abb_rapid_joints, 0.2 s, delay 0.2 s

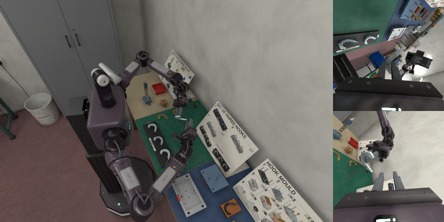R joints 78 71 -94 120 7 22 -164, 499 -50 305, 34 94 -1, 45 -15 88, 26. L joints 108 52 -115 102 -25 58 11, 452 51 249, -31 -84 -45, 50 -55 68, 14. Torso joints 702. Base. Camera 248 -741 1207, 10 66 -74, 99 -16 0
T_ROB_R: MoveAbsJ [77.6,71.5,-93.9,120.3,6.7,21.7,-164.1], vmax, fine, tool0;
T_ROB_R: g_MoveTo 26.0;
T_ROB_L: MoveAbsJ [107.5,52.3,-115.4,101.8,-25.4,57.6,10.5], vmax, fine, tool0;
T_ROB_L: g_MoveTo 14.1;
Set_torso [701.5];
Set_base [0.0,0.0,0.0];

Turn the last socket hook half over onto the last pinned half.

T_ROB_R: MoveAbsJ [77.4,75.8,-94.0,121.3,6.7,25.3,-164.1], vmax, fine, tool0;
T_ROB_L: MoveAbsJ [120.7,45.0,-126.4,114.5,-35.2,38.2,-19.7], vmax, fine, tool0;
T_ROB_L: g_MoveTo 0.3;
Set_base [-0.2,0.2,0.0];
